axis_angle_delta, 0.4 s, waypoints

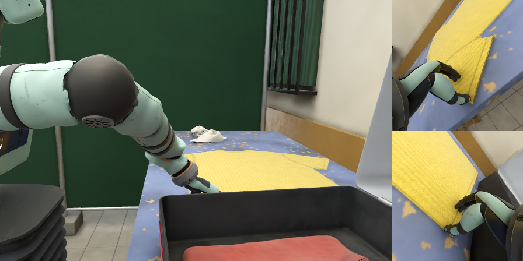R 574 -42 13, 1 0 -100, 100 0 1, 45, tips 13 11 105, 18 68 105, 4 69 105. L 451 467 13, 0 0 -100, -100 0 0, 45, tips 13 -11 105, 17 -68 106, 4 -69 105. Base. Camera 484 -682 352, 9 98 -19, 100 -9 2

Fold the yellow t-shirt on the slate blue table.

right position: 0.1 0.0 -0.4; rotation: -0.27 0.96 -0.01 0.5; gripper: 1.6; thumb: 0.2 2.4 -0.5; index: 0.0 -1.6 -0.3; middle: 0.0 -0.9 -0.2
left position: 0.0 0.0 -0.3; rotation: 0.17 0.98 -0.04 0.3; gripper: 2.6; thumb: 0.1 -1.8 -0.3; index: 0.0 1.1 -0.2; middle: 0.0 0.7 -0.1
base: 0.0 0.0 0.0
